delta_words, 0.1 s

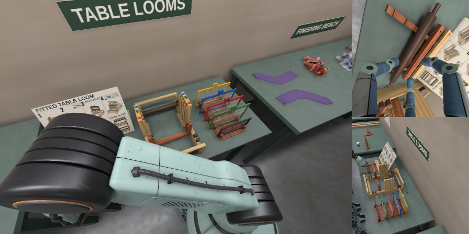R -350 681 143, -21 82 53, -30 -57 76, 56, tips 0 -36 147, 31 18 147, -31 18 147. Base. Head -31 54. Camera 779, 0 81 59, 100 0 0

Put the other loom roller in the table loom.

R left 5 down 25 away 16 tipaway 0 open 1t500500500i500500500m501500500 B500500500
